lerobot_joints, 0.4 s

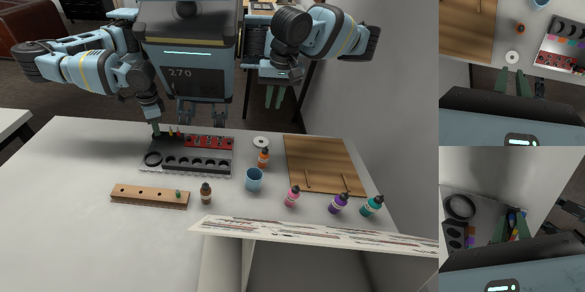R joints 123 31 -94 125 -88 86 -26, 378 -89 44, 0 1 -100, -87 -50 0, 21. L joints 142 66 -87 125 -68 104 -118, 382 298 191, 0 0 -100, -1 -100 0, 18. Torso joints 379. Base. Camera 925 183 543, -70 -5 -71, -10 100 2
{"right_j1.pos": 123.1, "right_j2.pos": 31.2, "right_j3.pos": -93.8, "right_j4.pos": 125.3, "right_j5.pos": -88.1, "right_j6.pos": 86.2, "right_j7.pos": -26.1, "right_grip.pos": 19, "left_j1.pos": 141.7, "left_j2.pos": 66.2, "left_j3.pos": -86.6, "left_j4.pos": 125.2, "left_j5.pos": -68.3, "left_j6.pos": 104.2, "left_j7.pos": -118.4, "left_grip.pos": 17, "t1.pos": 378.9, "forward.pos": 0.0, "left.pos": 0.0, "turn_left.pos": 0.0}

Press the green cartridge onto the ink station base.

{"right_j1.pos": 123.4, "right_j2.pos": 31.3, "right_j3.pos": -93.4, "right_j4.pos": 125.5, "right_j5.pos": -87.8, "right_j6.pos": 86.4, "right_j7.pos": -26.0, "right_grip.pos": 17, "left_j1.pos": 141.8, "left_j2.pos": 65.3, "left_j3.pos": -86.4, "left_j4.pos": 124.5, "left_j5.pos": -68.1, "left_j6.pos": 104.3, "left_j7.pos": -118.1, "left_grip.pos": 17, "t1.pos": 379.1, "forward.pos": -0.1, "left.pos": 0.0, "turn_left.pos": 0.0}
